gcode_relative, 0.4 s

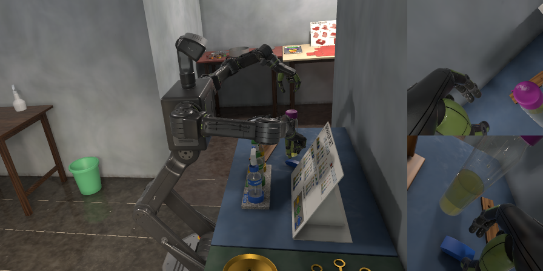R 459 97 864, 0 0 -100, 55 83 0, 41, tips 15 19 124, 24 74 125, 6 75 125, -10 40 66, -21 39 60. L 450 289 1116, 10 -2 -99, -97 21 -11, 39, tips 15 -20 124, 24 -74 125, 6 -74 125, -10 -40 66, -21 -39 60. Base. Camera 396 -1357 1642, -22 89 -41, 98 19 -11

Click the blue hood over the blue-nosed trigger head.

T1 G91 G1 X-0.2 Y-0.4 Z-35.3 A0.0 B0.0 C0.0 S40.9
T2 G91 G1 X0.0 Y0.0 Z0.0 A0.0 B0.0 C0.0 S39.1
